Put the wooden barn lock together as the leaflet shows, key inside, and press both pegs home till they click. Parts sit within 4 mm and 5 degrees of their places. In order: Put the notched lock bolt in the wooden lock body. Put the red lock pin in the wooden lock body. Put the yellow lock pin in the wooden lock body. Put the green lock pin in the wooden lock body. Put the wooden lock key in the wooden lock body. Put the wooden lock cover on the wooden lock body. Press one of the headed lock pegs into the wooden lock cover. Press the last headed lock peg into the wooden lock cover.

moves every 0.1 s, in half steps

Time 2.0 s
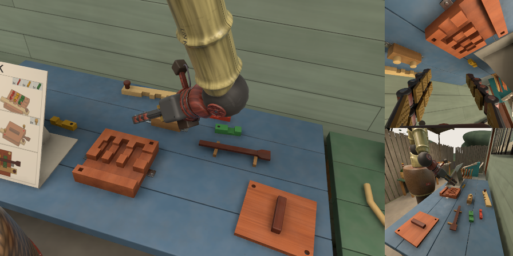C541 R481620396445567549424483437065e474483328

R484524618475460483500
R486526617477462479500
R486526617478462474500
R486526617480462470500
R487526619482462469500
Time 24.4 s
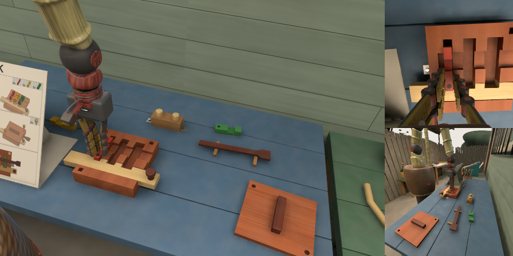C541 R446647389500600499596500473014e433480354

hold
hold
hold
R499498498500500500513
hold
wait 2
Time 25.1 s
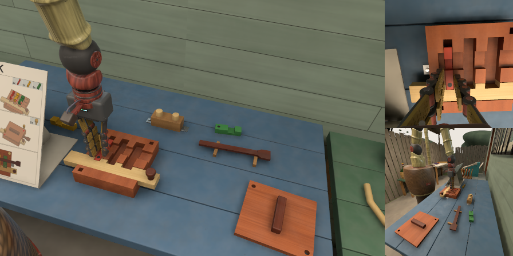C541 R446647389500600499596500473017e432480354

R501496497
hold
hold
hold
R501482502502494499520
R502466513502482499500
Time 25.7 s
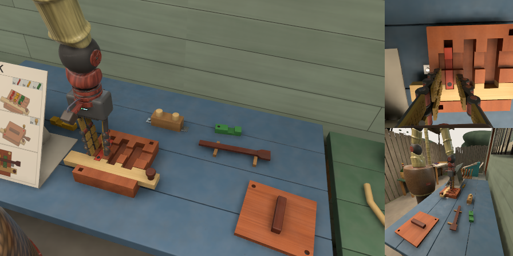C541 R446645389500600500597500476027e432479353

R509466549500462500500
R513480582498446501500
R516492609500436500500
R510496610500434500500
R489496603502432499500
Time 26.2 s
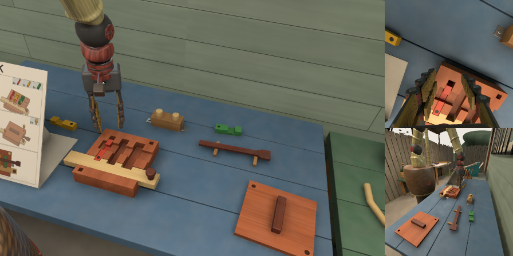C541 R449642413500600499596500526047e431482360

R461494590502432499500
R426494563502434499500
R403496538503434501500
R389498513503434501500
R389500499501434502500
